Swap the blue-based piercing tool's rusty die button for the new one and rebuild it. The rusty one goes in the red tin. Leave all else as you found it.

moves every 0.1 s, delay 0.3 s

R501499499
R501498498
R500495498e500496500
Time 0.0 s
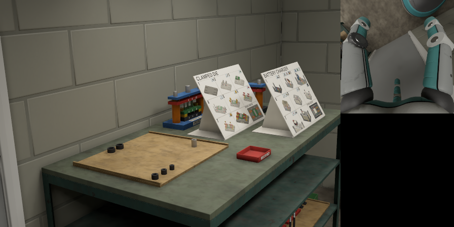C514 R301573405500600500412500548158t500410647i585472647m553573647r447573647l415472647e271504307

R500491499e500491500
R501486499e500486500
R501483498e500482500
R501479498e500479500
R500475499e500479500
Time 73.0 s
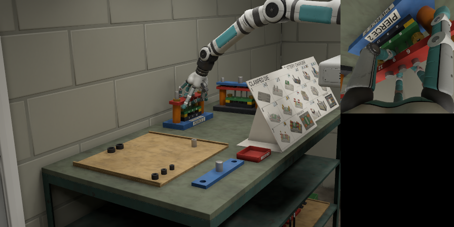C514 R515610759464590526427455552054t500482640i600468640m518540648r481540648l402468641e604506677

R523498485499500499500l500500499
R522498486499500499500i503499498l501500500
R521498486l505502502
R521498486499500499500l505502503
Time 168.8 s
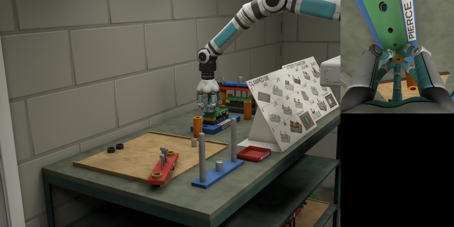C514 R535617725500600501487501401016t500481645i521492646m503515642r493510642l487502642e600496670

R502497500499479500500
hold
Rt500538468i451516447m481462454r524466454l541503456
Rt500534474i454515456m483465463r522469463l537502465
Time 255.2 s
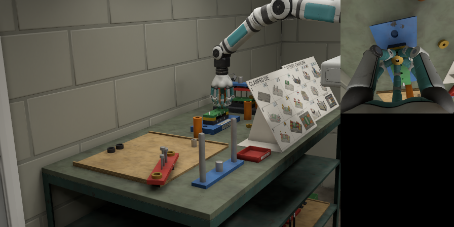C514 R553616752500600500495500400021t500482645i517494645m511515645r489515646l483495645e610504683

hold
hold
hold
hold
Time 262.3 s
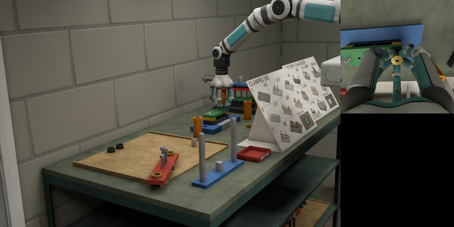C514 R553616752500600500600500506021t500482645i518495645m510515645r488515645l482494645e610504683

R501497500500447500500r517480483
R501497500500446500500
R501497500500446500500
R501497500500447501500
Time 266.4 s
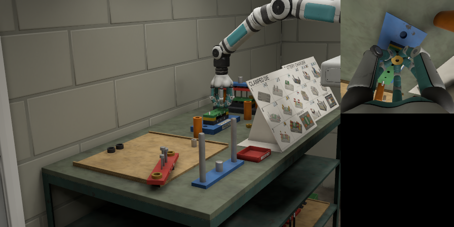C514 R553616752500600500544500410021t500482645i518494646m511514645r489515645l483494645e610504683

R501498499500517500500t500499499i500500499m500500499r500500499l500499499
R501500499500531500500t500497500i503499499m501502499r499502499l498499499
R501500499500545500500t500496500m501502499r498503499l497498499
R501499499500551500500t500498500m501502499r498502500
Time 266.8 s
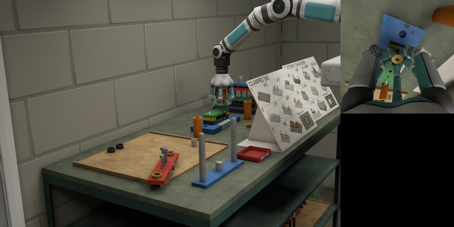C514 R553615752500600500534500406025t500480645i520494646m512516646r487517646l480494646e610503683

R501499499500551500500t500499500m501502500
R501499499500551500500t500498501i502499501m501502501r499502501l498500501
R501499499500551500500i502499501r499502501
R501499499500551500500t500497501m501502501r499502501l498500501
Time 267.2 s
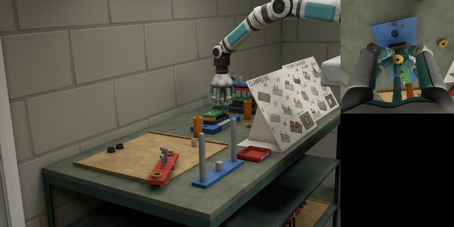C514 R553615752499600500475500403030t500477645i522493645m514518645r486519645l478493645e610503683

R501499499500551500500t500498501
R501499499500550500500m501501501l499499501
R501499499500550500500
R501499499500551500500
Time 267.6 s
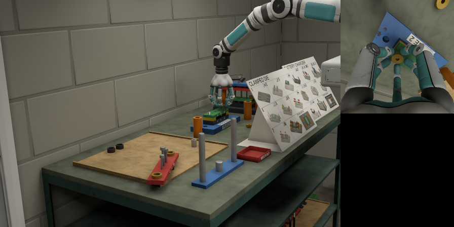C514 R553615752500600501415500448034t500475646i524492646m515520646r485520646l476492646e610503683

R501499500500551501500
R501499500500551501500
R502498499500551500500
R501498499500551500500
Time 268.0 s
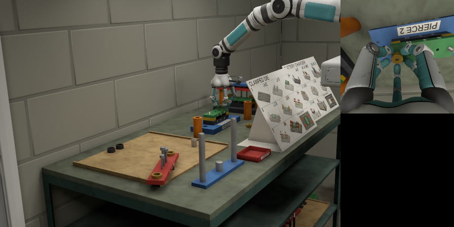C514 R553615752500600501402500521036t500474646i524492646m516521646r485521646l475491647e610503682

R501499499500552500500
R501499499500553500500
R501499500500553501500
R501499500500553501500
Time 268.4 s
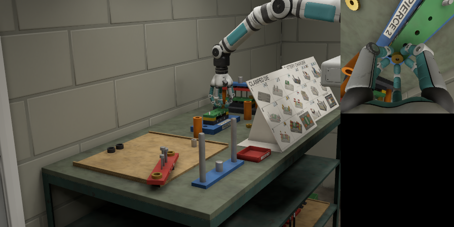C514 R553615752500600501445500583036t500474646i524492646m516521646r485521646l475491647e610503682

R501499499500553500500
R501499499500553500500
R501499499500554500500
R501499500500554500500
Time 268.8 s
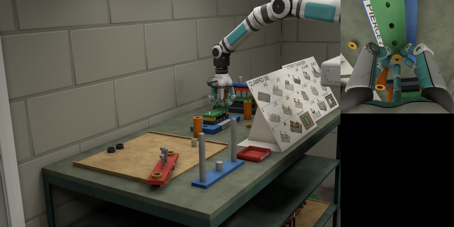C514 R553615752500600500521500598036t500474646i524492646m516521646r485521646l475491647e610503683

R501499500500553500500
R501499499500553500500
R501499499500553500500
R501499499500553500500
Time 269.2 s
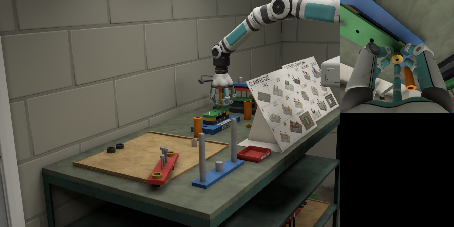C514 R553615752501600500585500552036t500474646i524492646m516521646r485521646l475491647e610504683

R502499499500553500500
R502499499501543500500
R501499499501523500500
hold
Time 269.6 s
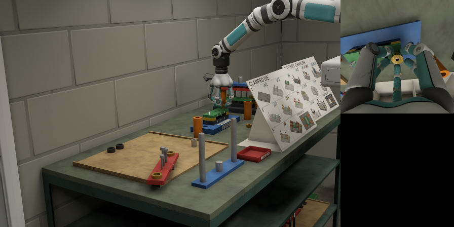C514 R553615752500600499597499475036t500474646i524492646m516521646r485521646l475491647e610504683

hold
hold
hold
R501499500
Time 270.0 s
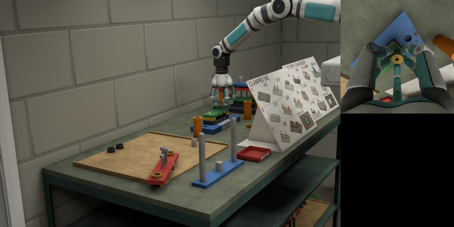C514 R553615752500600500579500439036t500474646i524492646m516521646r485521646l475491647e610503683

R501500500
hold
hold
hold
R501499499500498500500t500503500i498501500m498498500r501499500l503501500
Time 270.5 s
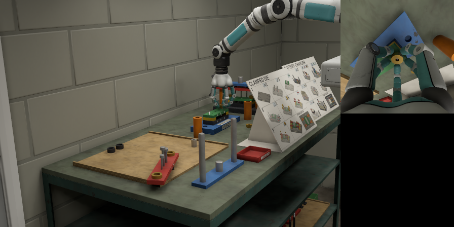C514 R553615752500600500579500439036t500474646i524492646m516521646r485521646l475491647e610504683

R501499499500496500500t500505500i496501500m497496500r502497500l505502500
R501499499500495500500t500505500
R501499500500495500500t500505500i496501500m497496500r502497500l505502500
R501499500500491500500t500504500i496501500m497496500r502497500l504502500
R501499499500484500500r502497500
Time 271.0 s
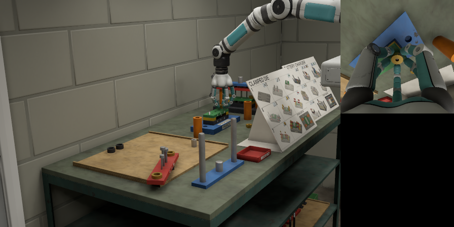C514 R553615752500600500581500442033t500476647i523493646m514520647r485520646l477492647e610504683

R501499499500468500500t500503498i496501498m497496497r502497498l506502497
R501499499500454500500t500509495i487504493m492488492r508490493l515505491
R501499499500448500500t500515492i480506488m487482487r512484488l522508486
R501499499500447500500t500516491i478507486m486480485r514483487l524509484
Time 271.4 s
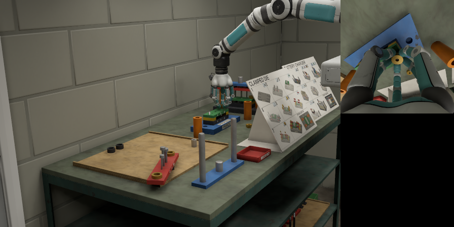C514 R553615752500600500589500455025t500481647i519494647m512517647r487517646l480493648e610504683

R502498500500447500500t500517490i476507484m484479483r515481485l526510482
R502498500500447500500t500518489i475506483m484478482r516480484l527511481
R502498500500446500500
R501498500500446500500
